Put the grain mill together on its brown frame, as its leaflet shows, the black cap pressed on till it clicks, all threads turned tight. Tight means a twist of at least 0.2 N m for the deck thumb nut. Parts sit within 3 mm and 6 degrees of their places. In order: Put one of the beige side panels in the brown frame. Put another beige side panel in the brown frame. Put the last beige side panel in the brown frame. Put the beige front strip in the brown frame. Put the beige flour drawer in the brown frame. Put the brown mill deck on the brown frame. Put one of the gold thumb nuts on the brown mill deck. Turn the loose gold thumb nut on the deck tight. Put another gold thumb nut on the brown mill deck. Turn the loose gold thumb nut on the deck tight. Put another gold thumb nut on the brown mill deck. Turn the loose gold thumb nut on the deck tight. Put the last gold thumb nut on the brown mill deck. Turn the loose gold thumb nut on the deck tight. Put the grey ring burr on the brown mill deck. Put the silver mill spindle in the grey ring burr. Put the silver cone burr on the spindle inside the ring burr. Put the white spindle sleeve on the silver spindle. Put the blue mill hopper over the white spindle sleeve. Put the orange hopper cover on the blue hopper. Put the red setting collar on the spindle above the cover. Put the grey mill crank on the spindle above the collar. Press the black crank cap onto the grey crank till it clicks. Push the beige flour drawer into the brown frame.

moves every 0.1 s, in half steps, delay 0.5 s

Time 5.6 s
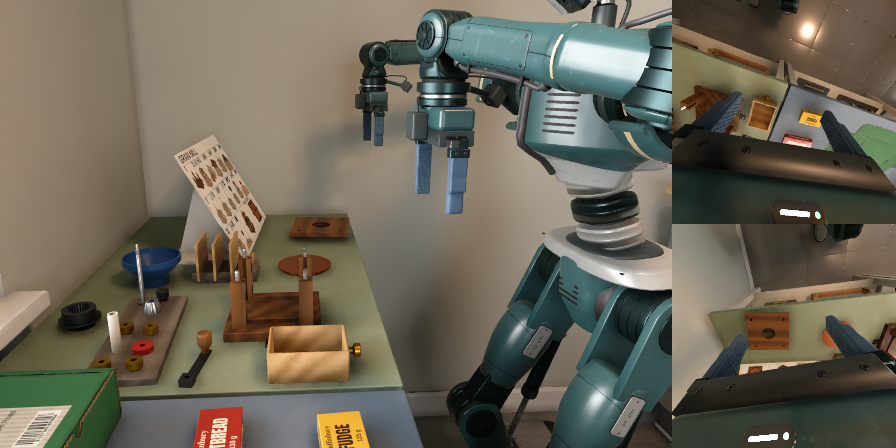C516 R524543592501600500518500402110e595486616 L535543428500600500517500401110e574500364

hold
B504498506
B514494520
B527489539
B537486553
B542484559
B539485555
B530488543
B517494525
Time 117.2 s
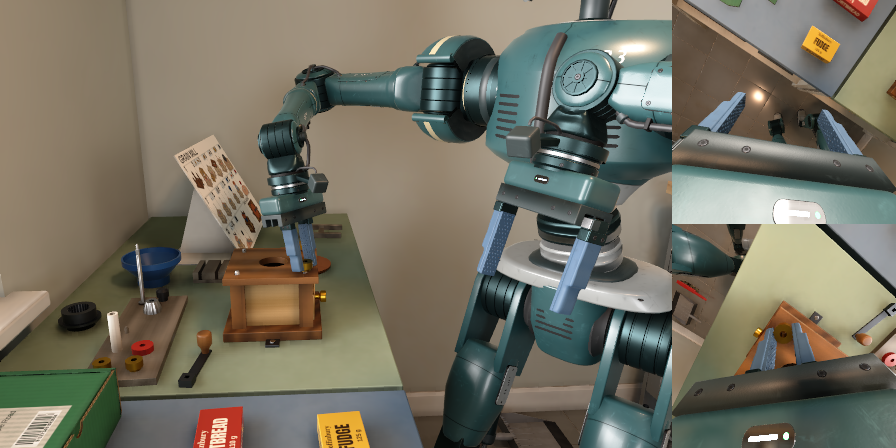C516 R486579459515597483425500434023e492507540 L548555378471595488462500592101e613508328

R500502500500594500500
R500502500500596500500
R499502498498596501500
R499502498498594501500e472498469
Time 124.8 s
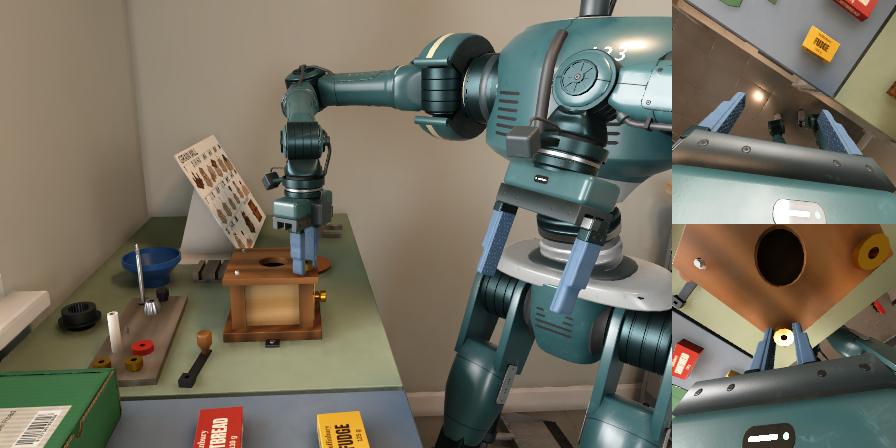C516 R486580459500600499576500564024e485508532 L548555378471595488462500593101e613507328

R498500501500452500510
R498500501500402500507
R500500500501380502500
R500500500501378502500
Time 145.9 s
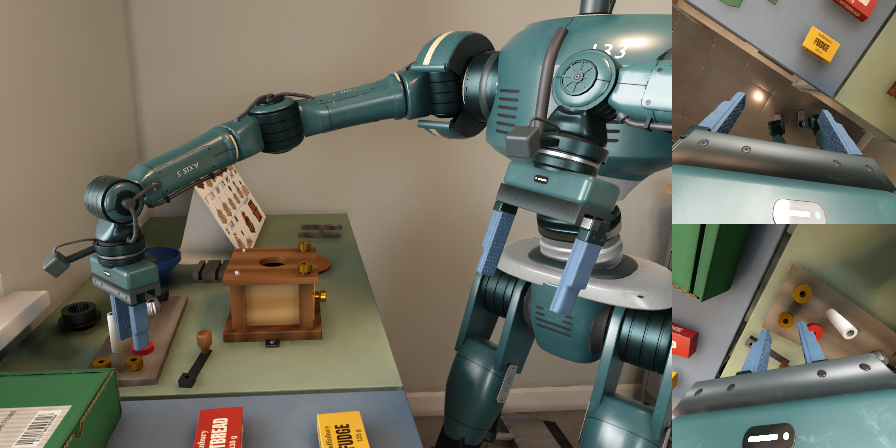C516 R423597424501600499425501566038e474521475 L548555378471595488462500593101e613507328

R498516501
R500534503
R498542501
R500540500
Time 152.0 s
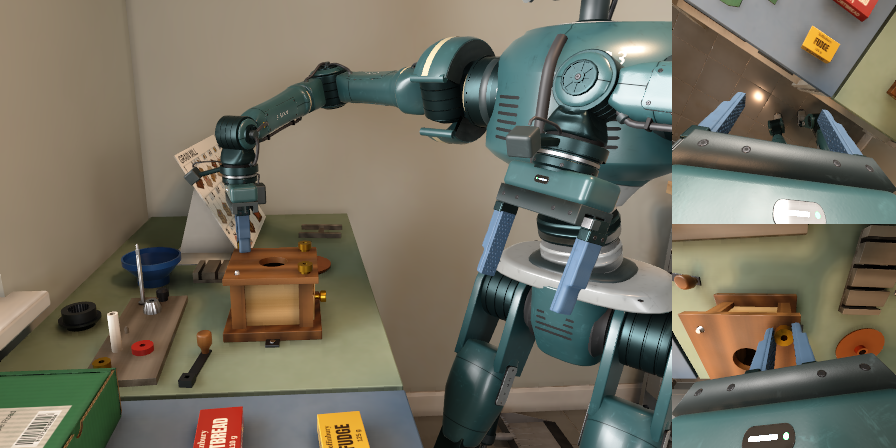C516 R455579486500600499492501600023e497506545 L548555378471595488462500593101e613508328

R500498500500620500500
R500496500500620500500
R500492500500620500500
R500492500500586500500
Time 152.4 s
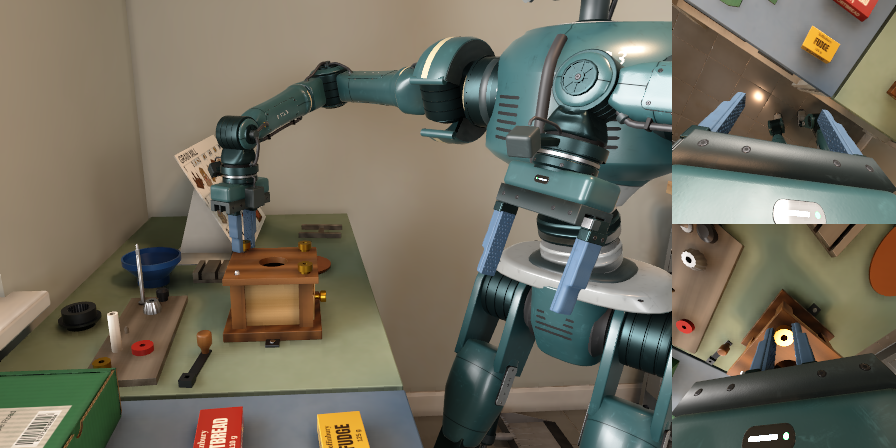C516 R455579486500600499572500569023e497505545 L548555378471595488462500592101e613508328

R500492500500538500500
hold
hold
R499496498500452500510
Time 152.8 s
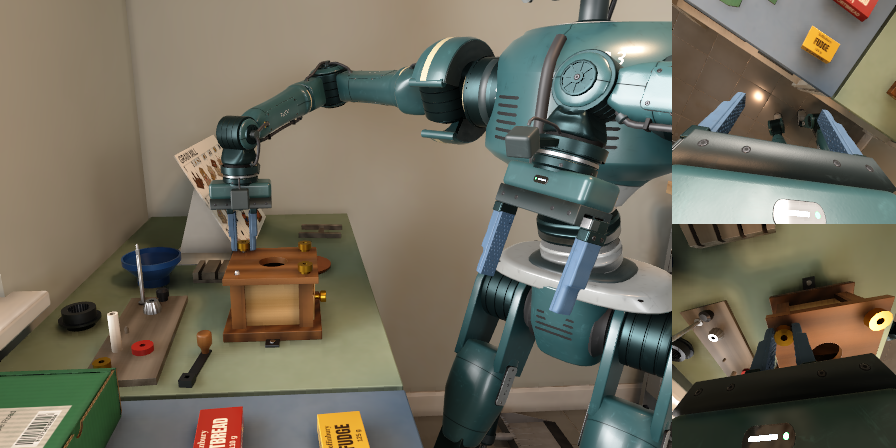C516 R455580486500600499598500481023e497505546 L547555378471595488462500592101e613508328

R499498498501402502508
R500500500501380502500
R501504502502378499500
R500502500502380499500
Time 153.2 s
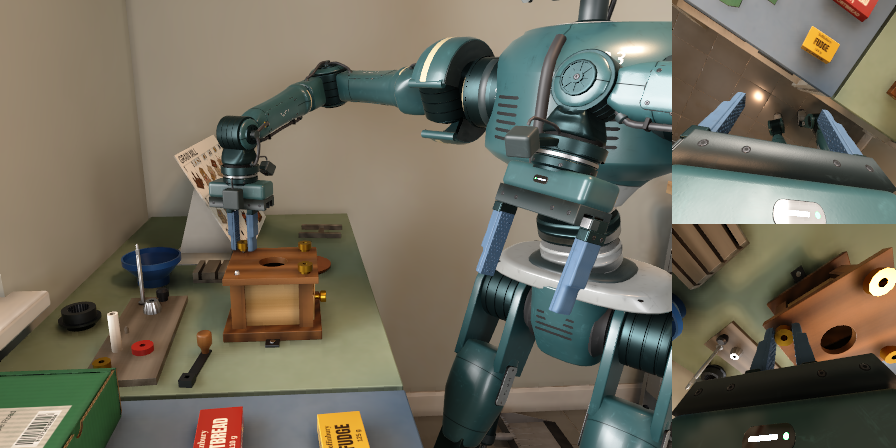C516 R455580486500600499596500473023e497505546 L547555378471595488462500592101e613508328

R502500499502380499500
R502500499500378500500
R500500500500378500500
R501500502500380500500
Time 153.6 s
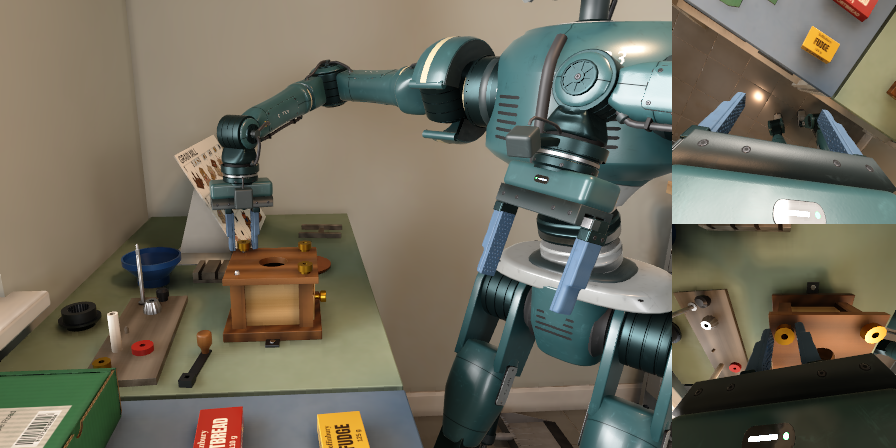C516 R455579486499600499587501549031e497505545 L548555378471595488462500593101e613508328

R500500500500380500500
R500500500500378500500
R500500500500378500500
R500500500500378500500
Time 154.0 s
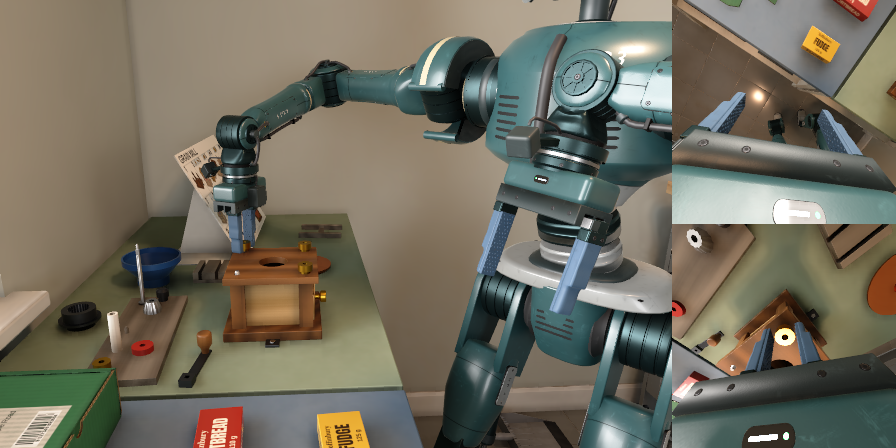C516 R455579486499600500518501598031e497504545 L548555378471595488462500593101e613508328

R500500500500380500500
R500500500500380500500
R500500500500378500500
R500500500500378500500
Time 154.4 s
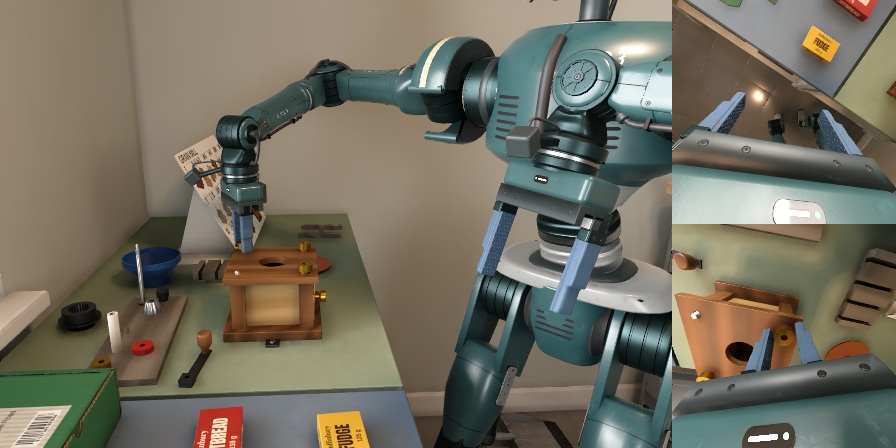C516 R455579486500600499435500576031e497504545 L548555378471595488462500592101e613508328

R500500500500380500500
R500500500500380500500
R498500501500378500500
R500500500500378500500
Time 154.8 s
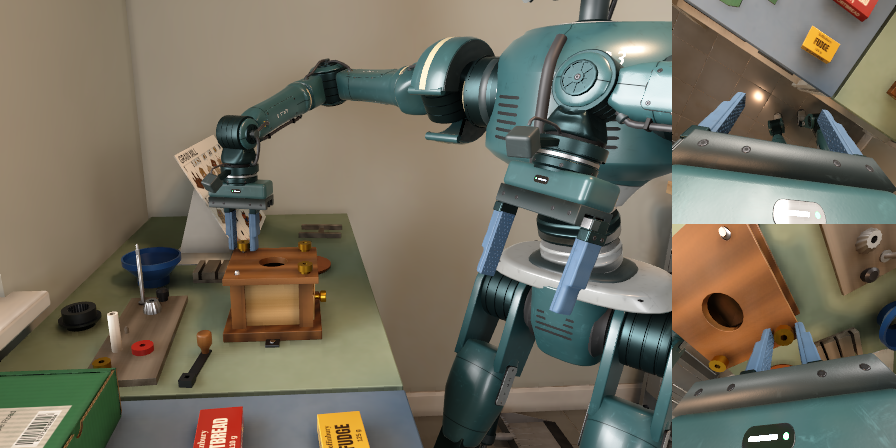C516 R455579486500600499401500486031e497504545 L548555378471595488462500592101e613508328

R500500500500380500500
R500500500500380500500
R500500500501378502500
R500500500501378502500
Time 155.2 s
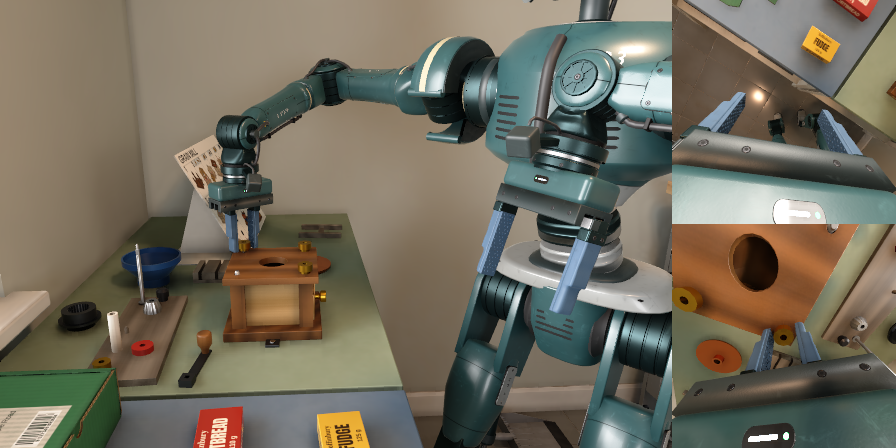C516 R455579486500600499448499415031e497504545 L548555378471595488462500593101e613508328

R500500500502388499500
R500500500502428499500
R500500500500472500500
hold
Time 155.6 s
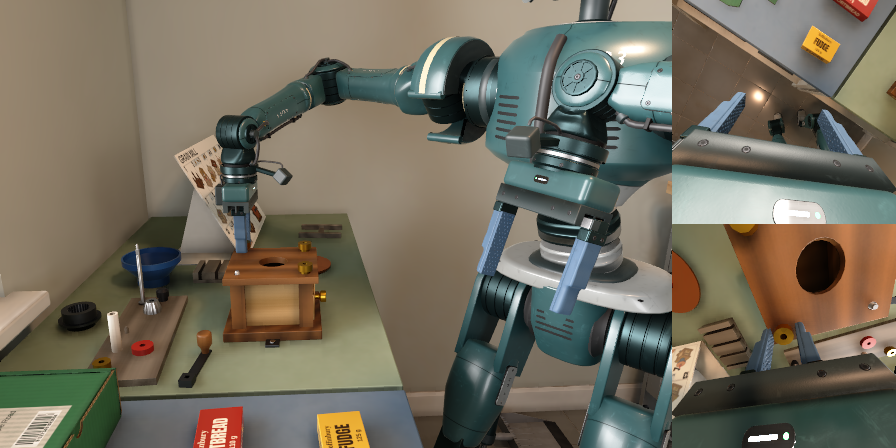C516 R455579486499600499533500406031e497503545 L548555378471595488462500593101e613508328

hold
R500502500500516500484
R500500500500534500500
R500500500500568500500
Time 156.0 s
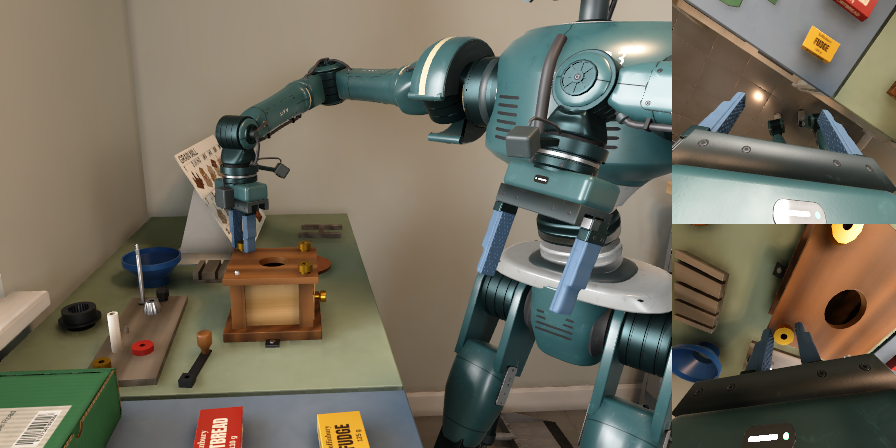C516 R455579486499600500570500428031e496503545 L548555378471595488462500592101e613508328

R500500500500600500500
R500500500500616500500
R500500500500618500500
R500500500500618500490
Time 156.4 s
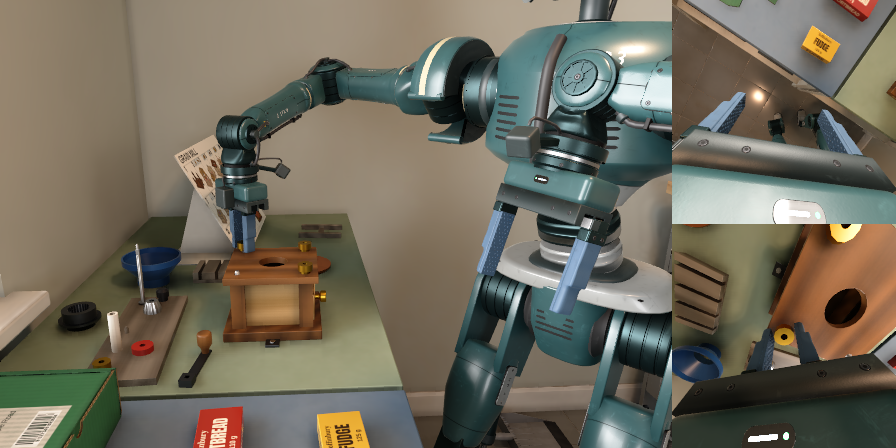C516 R455579486500600500561500421024e496503545 L548555378471595488462500592101e613508328

R499500498500618500500
R499500498498618501500
R499500498498620501500
R499500498500620500500
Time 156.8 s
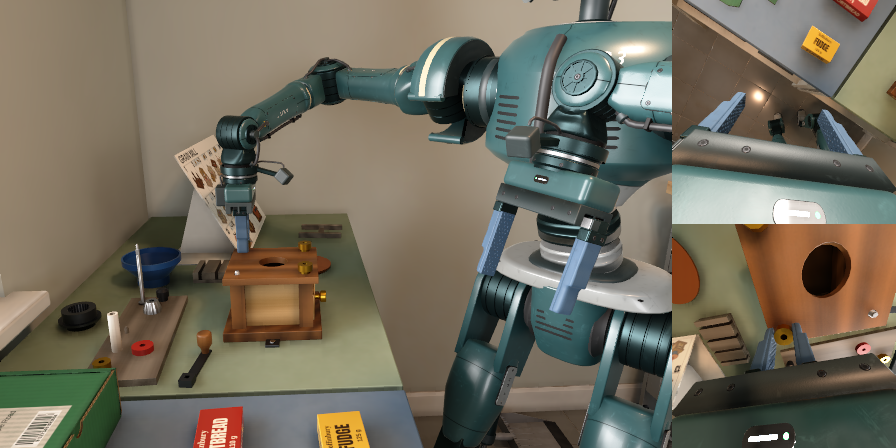C516 R455579486500600500487500401023e496503545 L548555378471595488462500593101e613508328

R499500498500618500500
R499500498500618503500
R499500498501618502500
R499500498500618500500
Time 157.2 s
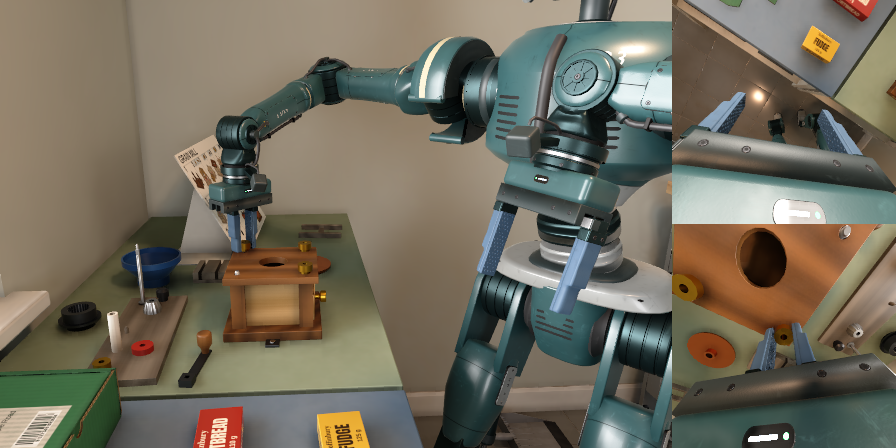C516 R455579486500600500416500446023e496503545 L548555378471595488462500593101e613508328

R499500498498618501500
R499500498500618503500
R499500498501618502500
R497500500500618500500
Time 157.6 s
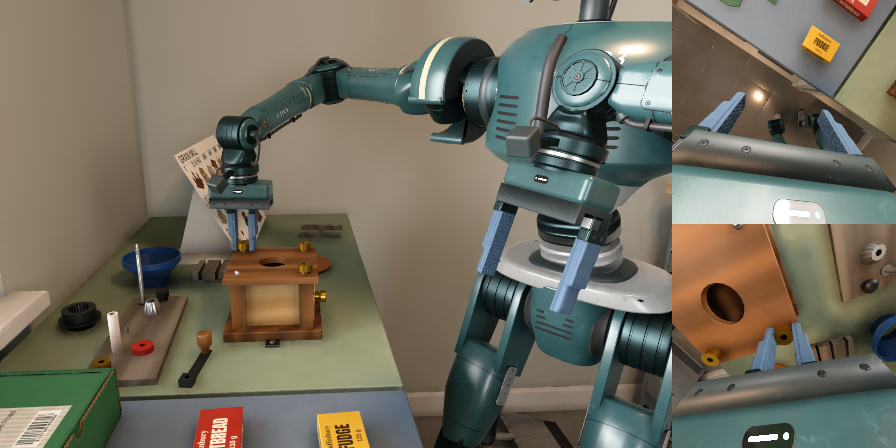C516 R455579486500600500408500539023e496503545 L548555378471595488462500593101e613508328

R497500500500618503500
R497500500501620502500
R497500500500620500500e498506501
R497500500501618502500
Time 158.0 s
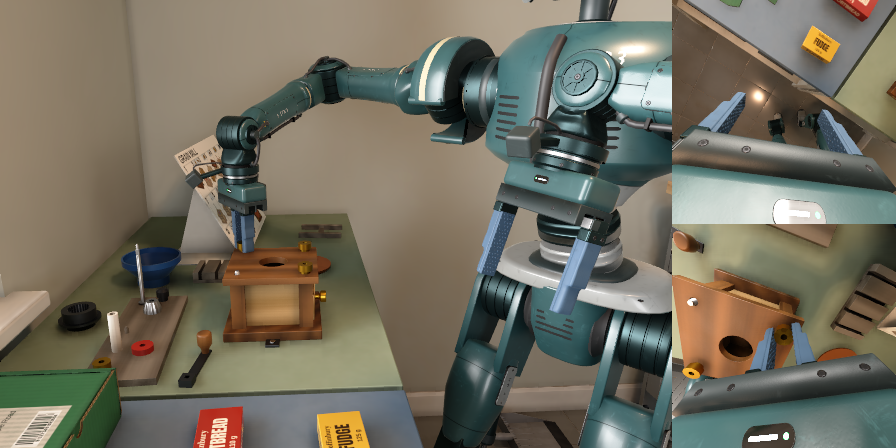C516 R455579486500600500460500592023e496503545 L548555378471595488462500593101e613508328

R497500500501618502500
R497500500500618500500
R497500500500618500500
R497500500501618502500
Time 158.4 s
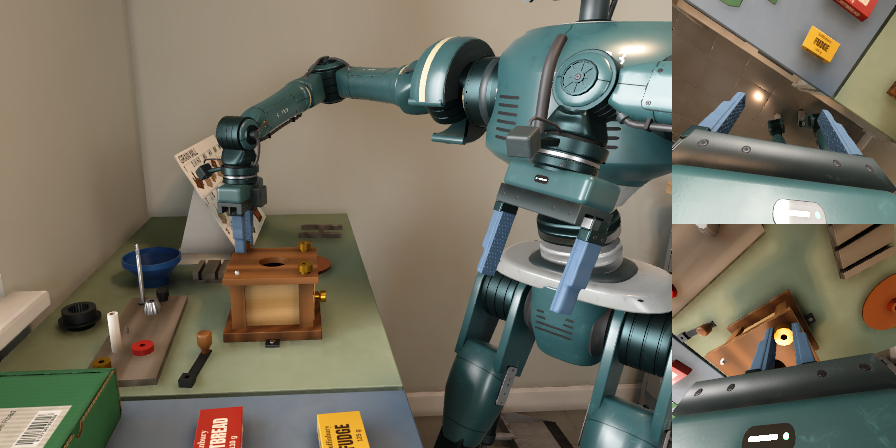C516 R455580486500600500544500590023e496503545 L548555378471595488462500592101e613508328

R498500501501612502500
R498500501500572500500
hold
hold
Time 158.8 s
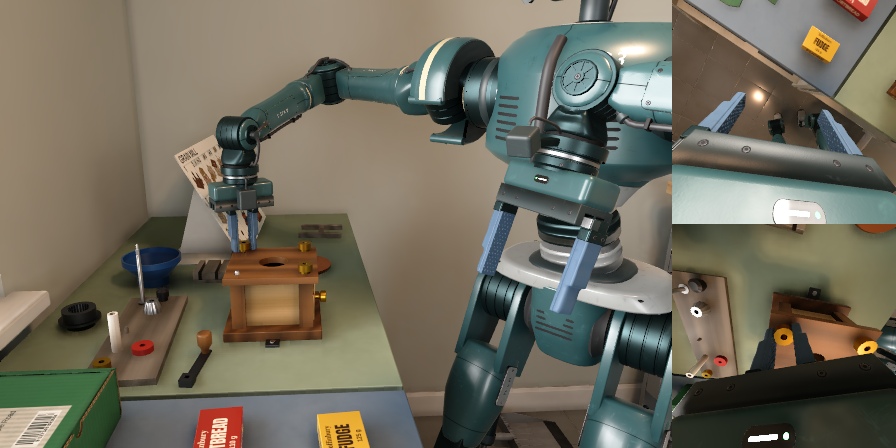C516 R455580486500600500599500514023e496503545 L548555378471595488462500592101e613508328

hold
R498500501501450502510
R498500501500402500508
R500500500500380500500
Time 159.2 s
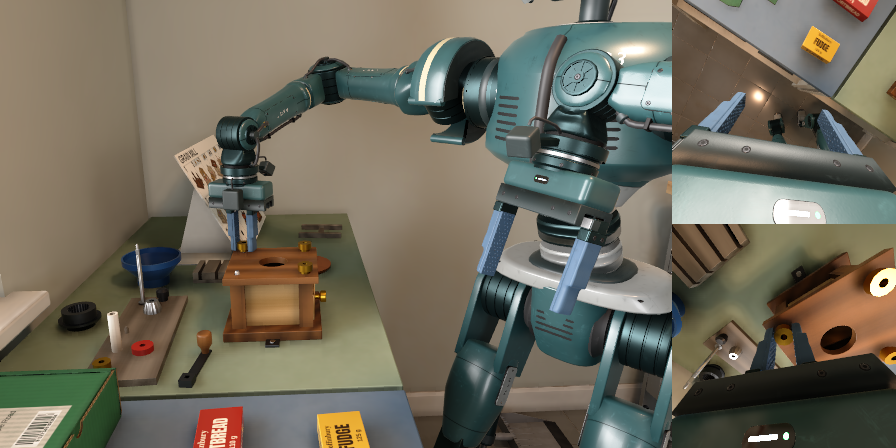C516 R455580486500600500596500472023e496503545 L548555378471595488462500592101e613508328

R502500499500378500500
R502500499500378500500
R500500500500380500500
R500500500500380500500
